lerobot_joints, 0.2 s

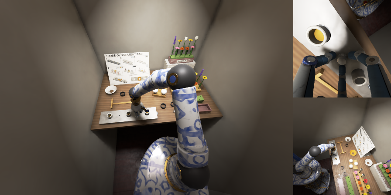R joints -17 43 33 108 -36 40 -56, 393 302 41, 1 -1 -100, -61 79 -1, 33, tips 0 -24 147, 21 12 147, -21 12 146. Torso joints 555. Base. Camera 14 164 754, 61 11 -79, 17 -98 0
{"j1.pos": -17.1, "j2.pos": 43.1, "j3.pos": 32.9, "j4.pos": 107.6, "j5.pos": -36.4, "j6.pos": 40.2, "j7.pos": -55.8, "grip.pos": 23, "thumb_x.pos": 0.0, "thumb_y.pos": -24.4, "thumb_z.pos": 147.0, "index_x.pos": 21.1, "index_y.pos": 11.9, "index_z.pos": 146.5, "middle_x.pos": -21.1, "middle_y.pos": 12.2, "middle_z.pos": 146.4, "t1.pos": 554.7, "forward.pos": 0.0, "left.pos": 0.0, "turn_left.pos": 0.0}

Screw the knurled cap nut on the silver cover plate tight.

{"j1.pos": -12.2, "j2.pos": 45.5, "j3.pos": 39.6, "j4.pos": 107.7, "j5.pos": -43.0, "j6.pos": 42.6, "j7.pos": -80.7, "grip.pos": 23, "thumb_x.pos": 0.0, "thumb_y.pos": -24.5, "thumb_z.pos": 147.0, "index_x.pos": 20.9, "index_y.pos": 12.4, "index_z.pos": 146.5, "middle_x.pos": -21.8, "middle_y.pos": 12.4, "middle_z.pos": 146.3, "t1.pos": 554.7, "forward.pos": 0.0, "left.pos": -0.2, "turn_left.pos": 0.0}
